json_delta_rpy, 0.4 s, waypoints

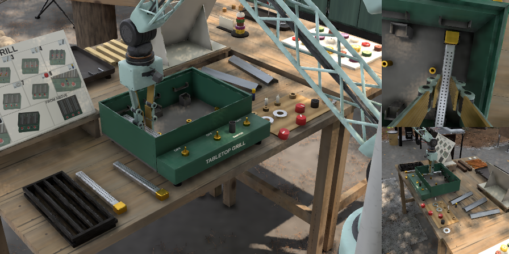R 921 54 96, -1 0 -100, 0 100 0, 23. Base. Camera -401 969 1043, 66 -55 -51, -65 -76 -2

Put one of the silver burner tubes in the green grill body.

{"arm": {"position": {"x": 0.3, "y": 0.3, "z": -12.2}, "rotation": {"roll": 0.3, "pitch": -0.4, "yaw": 0.0}, "grip": 0.00}}
